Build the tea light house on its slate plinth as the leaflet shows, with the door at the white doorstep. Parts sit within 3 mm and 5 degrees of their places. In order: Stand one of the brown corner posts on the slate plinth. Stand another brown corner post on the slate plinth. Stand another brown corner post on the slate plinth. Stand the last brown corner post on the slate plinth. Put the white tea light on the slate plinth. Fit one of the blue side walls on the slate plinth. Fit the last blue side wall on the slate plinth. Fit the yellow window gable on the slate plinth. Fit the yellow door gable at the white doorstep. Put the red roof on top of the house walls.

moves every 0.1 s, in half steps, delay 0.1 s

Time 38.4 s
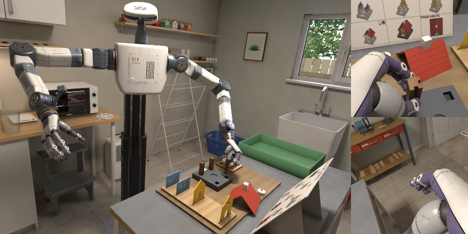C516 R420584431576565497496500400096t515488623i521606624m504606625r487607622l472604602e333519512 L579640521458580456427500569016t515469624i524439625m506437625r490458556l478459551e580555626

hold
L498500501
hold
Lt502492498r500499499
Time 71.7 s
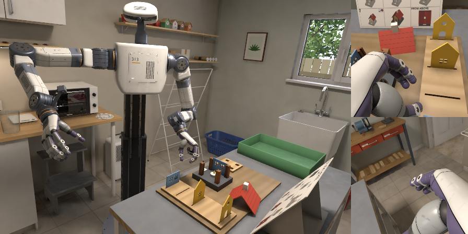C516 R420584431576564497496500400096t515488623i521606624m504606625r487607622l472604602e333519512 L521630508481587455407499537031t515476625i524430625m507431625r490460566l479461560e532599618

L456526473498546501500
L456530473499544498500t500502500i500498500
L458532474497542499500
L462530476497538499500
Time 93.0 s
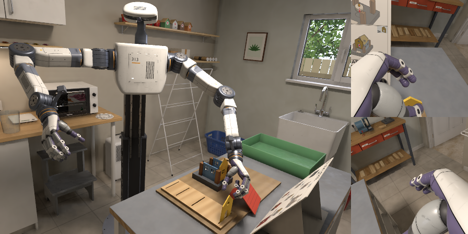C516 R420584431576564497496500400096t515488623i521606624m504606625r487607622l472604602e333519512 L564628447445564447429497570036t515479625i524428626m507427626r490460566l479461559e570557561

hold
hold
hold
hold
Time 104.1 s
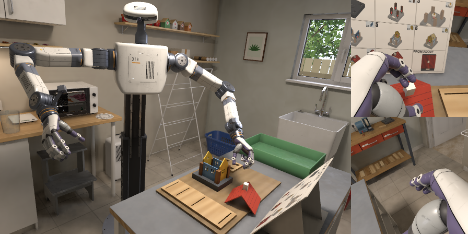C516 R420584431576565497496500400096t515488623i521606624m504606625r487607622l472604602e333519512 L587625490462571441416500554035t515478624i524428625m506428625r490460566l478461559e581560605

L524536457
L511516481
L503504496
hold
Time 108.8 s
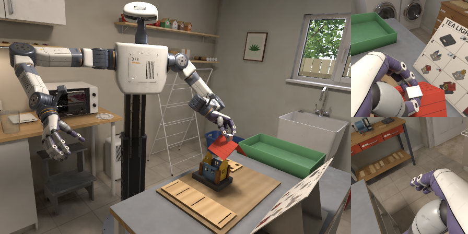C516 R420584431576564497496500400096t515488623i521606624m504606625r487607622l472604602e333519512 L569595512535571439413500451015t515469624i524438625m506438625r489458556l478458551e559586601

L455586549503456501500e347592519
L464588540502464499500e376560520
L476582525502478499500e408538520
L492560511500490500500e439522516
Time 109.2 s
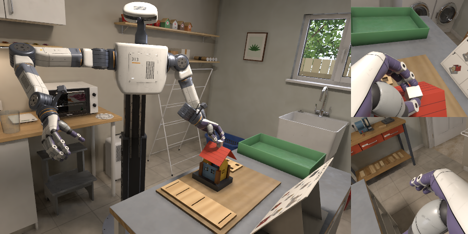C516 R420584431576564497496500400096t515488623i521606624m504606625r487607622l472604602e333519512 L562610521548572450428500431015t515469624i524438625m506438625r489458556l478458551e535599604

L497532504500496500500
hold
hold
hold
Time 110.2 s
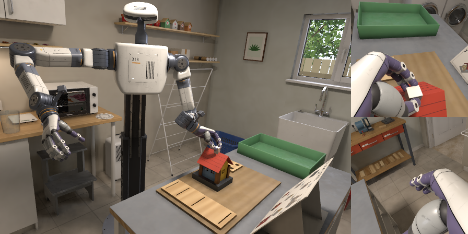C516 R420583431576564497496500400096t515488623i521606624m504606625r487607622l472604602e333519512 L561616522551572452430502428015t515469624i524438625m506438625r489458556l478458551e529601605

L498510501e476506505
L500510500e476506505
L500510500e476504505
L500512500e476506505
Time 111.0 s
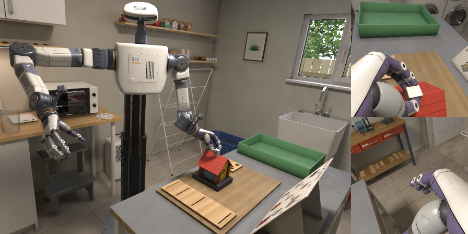C516 R420583431576564497496500400096t515488623i521606624m504606625r487607622l472604602e333519512 L561619522551572453430502428015t515469624i524438625m506438625r489458556l478458551e522603606

hold
Lt500494499i500503500m500503499
Lt499500500i500500501m500501500
Lt500502500i500498500m500498500
Lt500504500i500496499m500496500
Lt500508500i500491499m500490500r500501502l500501501
Li500492500r501503503l500501504
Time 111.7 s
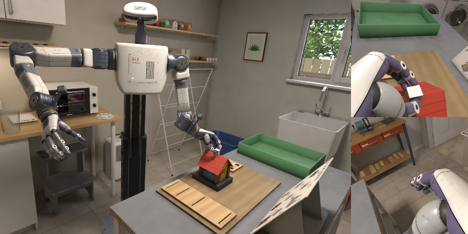C516 R420584431576564497496500400096t515488623i521606624m504606625r487607622l472604602e333519512 L561619522551572453430502428026t515474624i524433625m506433625r490458557l478459551e522603606

Lr500501506l500501503
Lr500500504l501501505
L497490504r500500503
L493474508r500500502l501501504
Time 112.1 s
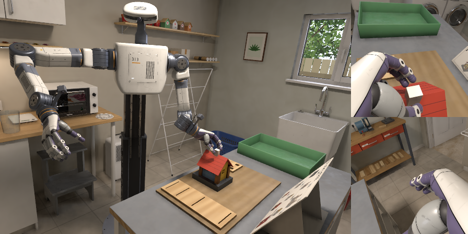C516 R420584431576564497496500400096t515488623i521606624m504606625r487607622l472604602e333519512 L561619522551572453430502428035t515478624i524428625m506427625r490460562l478460557e522603606

L486456513r500500502
L483444515r500500502
L474442528t500505500i500495500m500496500r500500502
L461448548r500500502e495500527
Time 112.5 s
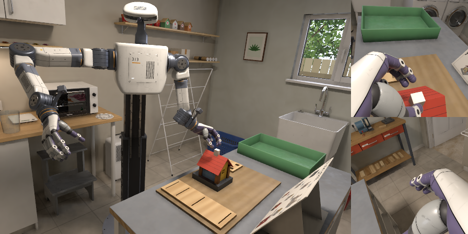C516 R420584431576564497496500400096t515488623i521606624m504606625r487607622l472604602e333519512 L558610525551572453430502428038t515480624i524427625m506426625r490460565l479461559e522603607

L449456569t500509500i500491500m500492500e477500549
L442462582i500494500e453500563
L439466585t500509500i500491500m500491500e430498572
L438468583e429492574
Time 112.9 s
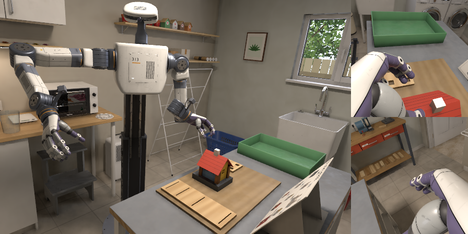C516 R420583431576564497496500400096t515488623i521606624m504606625r487607622l472604602e333519512 L547602539551572453430502428057t515489624i524417625m506417626r490460566l479461559e514603617

L445470574t500507500i500493500m500493500e437488568
L455476562i500496500e444486558
L471484541e454488542
L485492520
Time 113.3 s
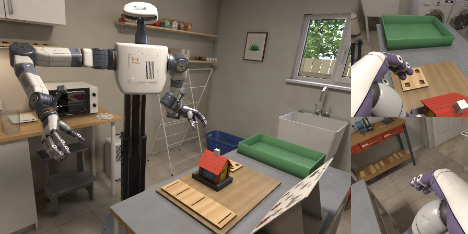C516 R420584431576564497496500400096t515488623i521606624m504606625r487607622l472604602e333519512 L538597551551572453430502428070t515496624i524411625m506411625r490460566l479461559e503600628

hold
hold
hold
hold
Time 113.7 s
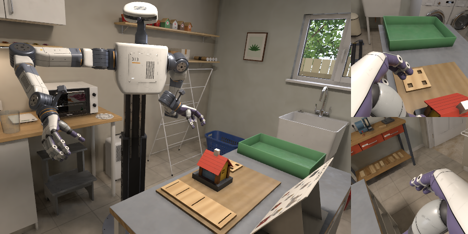C516 R420584431576564497496500400096t515488623i521606624m504606625r487607622l472604602e333519512 L538597552551572453430502428070t515496624i524411625m506411625r490460566l479461559e502600629

hold
hold
hold
hold
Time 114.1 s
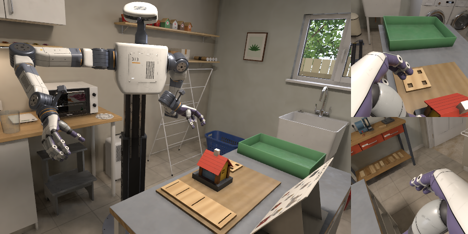C516 R420584431576564497496500400096t515488623i521606624m504606625r487607622l472604602e333519512 L538597552551572453430502428070t515496624i524411625m506411625r490460566l479461559e502600629

hold
hold
hold
hold
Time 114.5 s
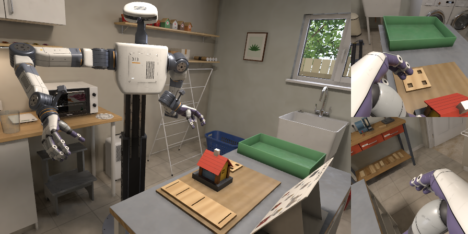C516 R420584431576564497496500400096t515488623i521606624m504606625r487607622l472604602e333519512 L538597552551572453430502428070t515496624i524411625m506411625r490460566l479461559e502600629

done
